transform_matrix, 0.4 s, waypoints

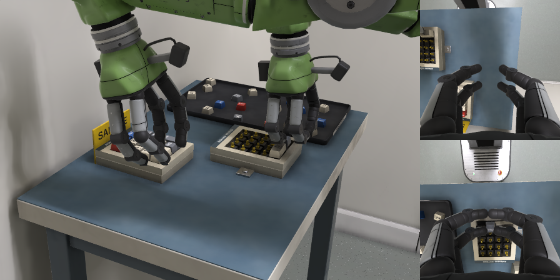R 353 28 42, -15 0 -99, 0 100 0, 0, tips 18 -10 128, 18 5 127, -18 13 131, -18 -13 131. L 478 251 101, -31 -11 -95, -2 99 -11, 30, tips 18 23 146, 18 -23 147, -18 -23 147, -18 23 147. Base. Camera 126 841 452, 38 -81 -44, -90 -44 2
right matrix: -0.989 0.002 -0.149 0.353 0.002 1.000 0.001 0.028 0.149 0.001 -0.989 0.042; gripper: 0.000; thumb: 0.018 -0.010 0.128; index: 0.018 0.005 0.127; middle: -0.018 0.013 0.131; ring: -0.018 -0.013 0.131
left matrix: -0.951 -0.015 -0.309 0.478 0.018 0.994 -0.105 0.251 0.309 -0.106 -0.945 0.101; gripper: 0.030; thumb: 0.018 0.023 0.146; index: 0.018 -0.023 0.147; middle: -0.018 -0.023 0.147; ring: -0.018 0.023 0.147
base: 0.000 0.000 0.000

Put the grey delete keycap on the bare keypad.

right matrix: -0.989 0.001 -0.149 0.353 0.001 1.000 0.001 0.027 0.149 0.000 -0.989 0.041; gripper: 0.010; thumb: 0.018 -0.016 0.130; index: 0.018 0.015 0.129; middle: -0.018 0.014 0.129; ring: -0.018 -0.015 0.129
left matrix: -0.951 -0.015 -0.309 0.477 0.018 0.994 -0.105 0.251 0.309 -0.106 -0.945 0.101; gripper: 0.029
